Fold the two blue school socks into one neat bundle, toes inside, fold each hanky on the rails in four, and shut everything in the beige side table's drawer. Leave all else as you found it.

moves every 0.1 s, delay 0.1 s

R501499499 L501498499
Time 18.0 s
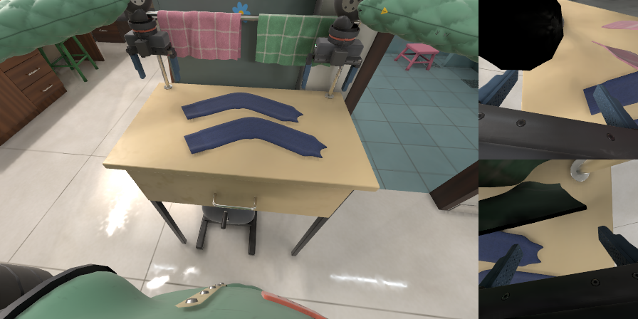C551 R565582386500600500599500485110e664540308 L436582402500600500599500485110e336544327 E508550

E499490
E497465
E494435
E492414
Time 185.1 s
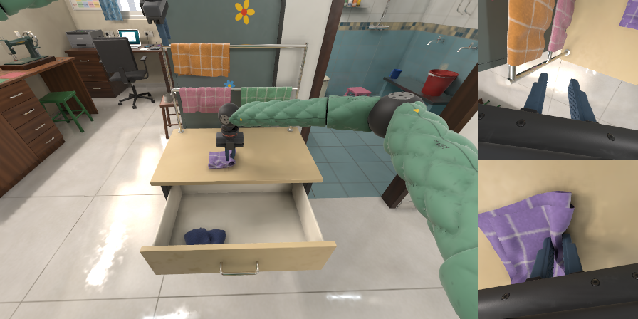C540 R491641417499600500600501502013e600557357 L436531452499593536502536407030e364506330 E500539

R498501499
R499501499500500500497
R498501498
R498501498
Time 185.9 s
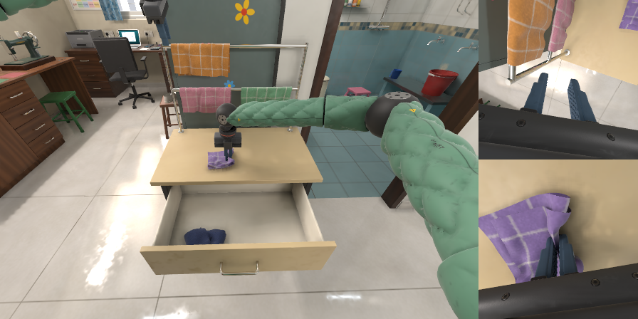C540 R489641417499600500600501502005e598557358 L436531452499593536502536407030e364506330 E500539

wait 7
R499498498
R498494498
R497487499
R498480499500500499495
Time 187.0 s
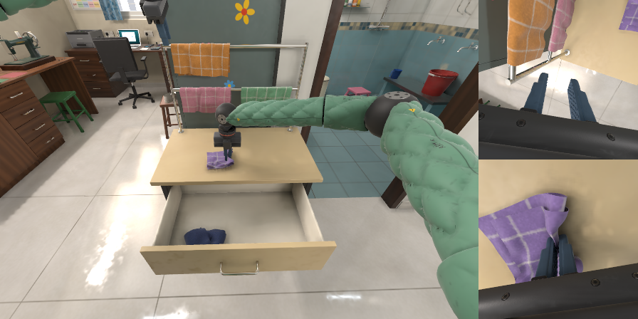C540 R488640417499600500600501502004e598556358 L436531452499593536502536407030e364506330 E500539

R499475499500501499500
R499474498500503499500
R501473497500506500500
R502472496500508500500
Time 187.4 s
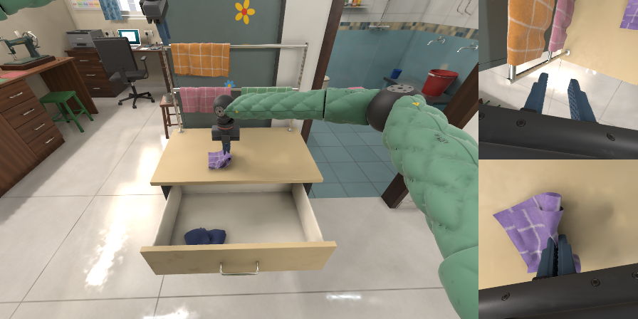C540 R487630417500600500600500499003e598550358 L436531452499593536502536407030e364506330 E500539

R503472495500509500500
R502475493500510500500
R503479492500511500500
R505482492500513500500
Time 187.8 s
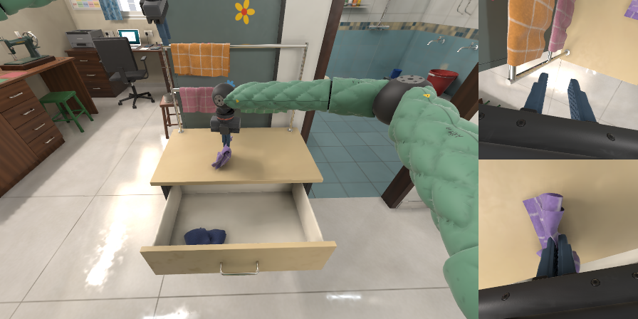C540 R488620415500600500599500485003e600545357 L436531452499593536502536407030e364506330 E500539

R509485491500514500500
R513486489500516500500e508494497
R517487488500517500500
R518488486500516500500
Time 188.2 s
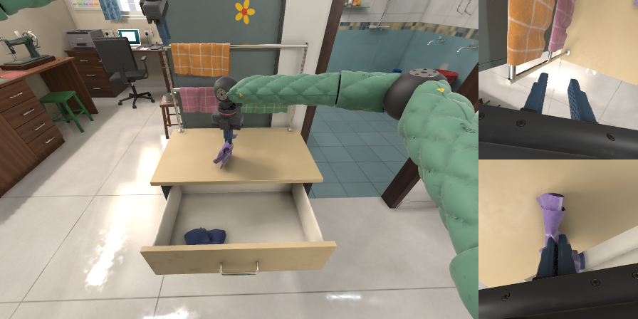C540 R491614411500600500594500465003e605541355 L436531452499593536502536407030e364506330 E500539

R520491485499515500500
R518494486499513500500
R516496489500510500500
R511497492500507500500
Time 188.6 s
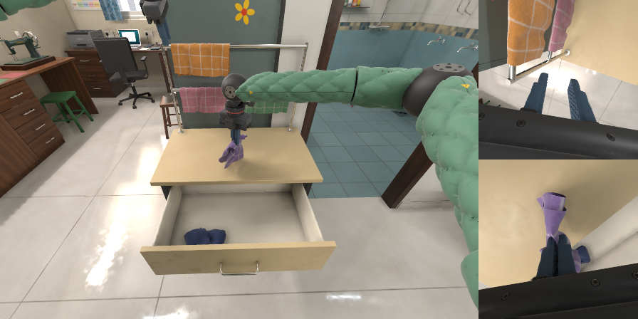C540 R499611406500600500584500446003e613539351 L436531452499593536502536407030e364506330 E500539

R507498495500504500500
hold
hold
hold
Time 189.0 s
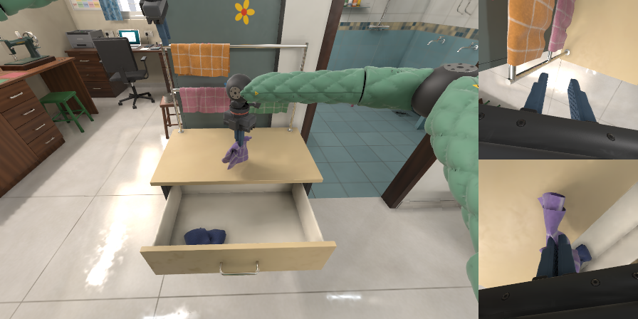C540 R501611404500600500582500442003e615539351 L436531452499593536502536407030e364506330 E500539

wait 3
R504498495501502501500
R508498491501504501500
R514498485502507501500
R519499481502510501500
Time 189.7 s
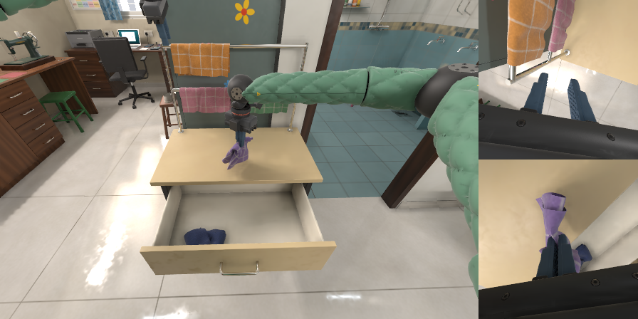C540 R503611402499600501580501440003e619539349 L436531452499593536502536407030e364506330 E500539

R523500477503512501500
R525500475503514501500e526499486
R526500474503515501500
R526501475503515501500
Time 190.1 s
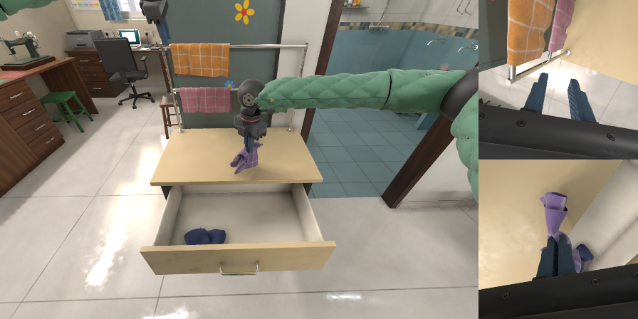C540 R512611393499600506567505426003e631537342 L436531452499593536502536407030e363506330 E500539

R525501477503514501500
R525501478504515501500
R524502479504515501500
R524503480504515501500
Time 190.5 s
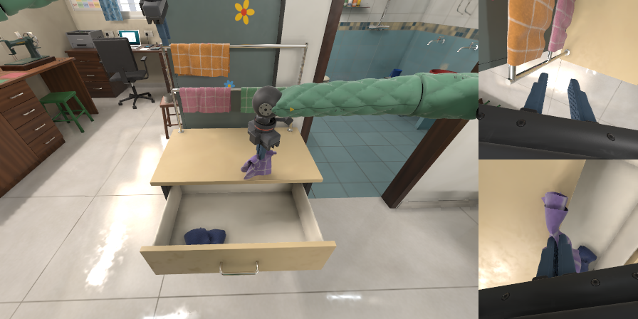C540 R522612384499599512550511414003e642538334 L436531452499593536502536407030e363506331 E500539

R524505482504514502500
R523508483505514503500e522507483
R523515484506514503500
R523520485507514503500
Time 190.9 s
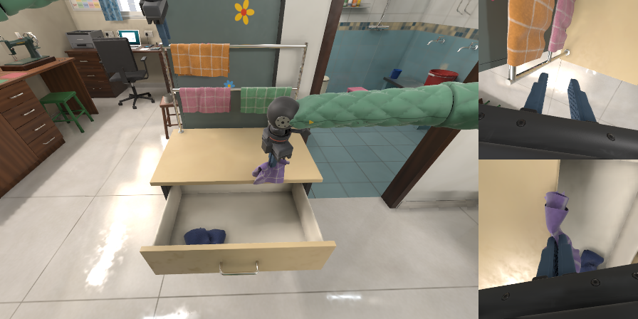C540 R531616377499598519531518407003e652540326 L436531452499593536502536407030e363506331 E500539

R523526486507513503500
R520529488507513504500
R516531491508513504500
R512530495507512503500e507523494
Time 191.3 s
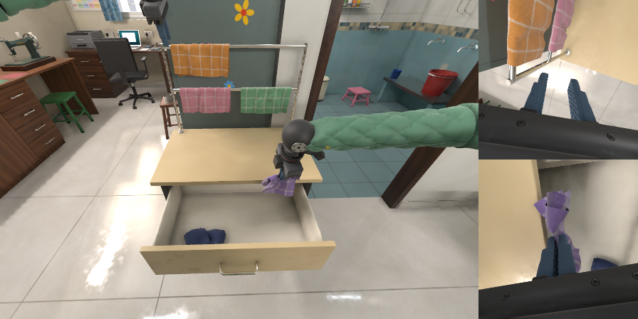C540 R540627372498596529511529405003e660549319 L436531452499593536502536407030e363506331 E500539

R507531498506508502500e501520499 Le507506507
R503529502505503501500e498518503
R502529504505501500500e496518504 Le506502507
R501530506505500500500e495520505
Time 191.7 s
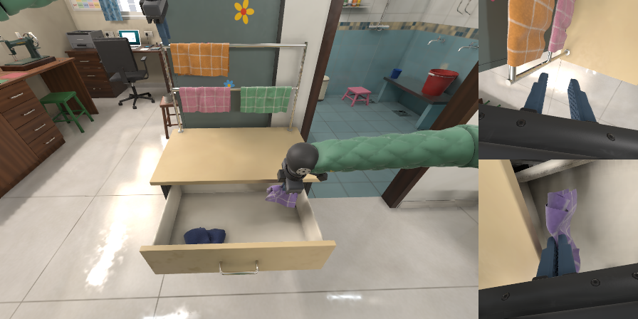C540 R543640372499593537502537407003e660556319 L436531452499593536502536407030e363506331 E500539

R501529507505500500500e496518505
R501524508504500500500
R500518507503500500500
R500513505
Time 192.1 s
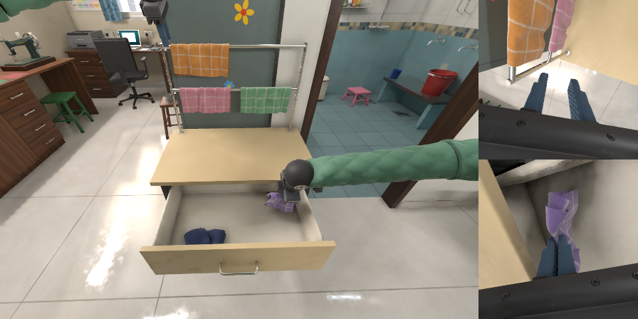C540 R544652375499591542502542409003e659562320 L436531452499593536502536407030e363506331 E500539

R500509500
R500506497
R500508494
R500511492
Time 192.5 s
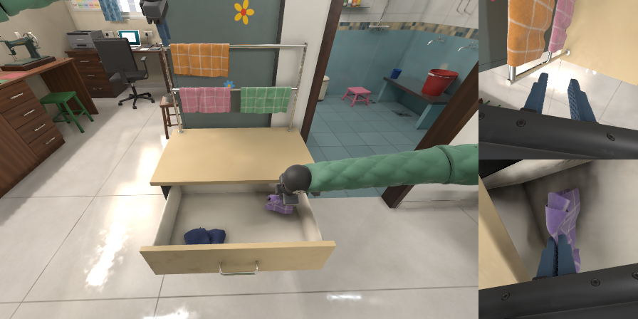C540 R544656375499590543502543410003e659565320 L436531452499593536502536407030e363506331 E500539

R500514489
R500515488
R500515486499500500500
R500514485498500500500e497508502
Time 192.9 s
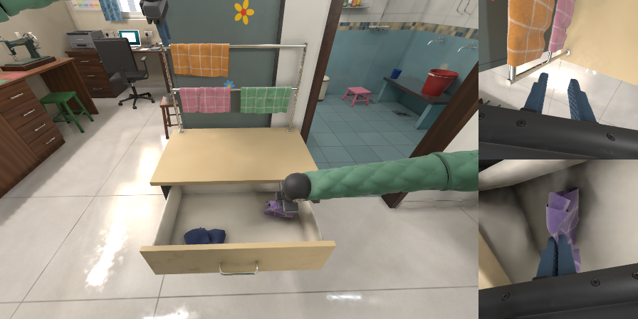C540 R544663371499590543502543410003e659569319 L436531452499593536502536407030e363506331 E500539

R500513485498500500500e497507502
R500514484498500500500e497507502
R500514484498500500500e497510501
R500514484498500500500e498509501
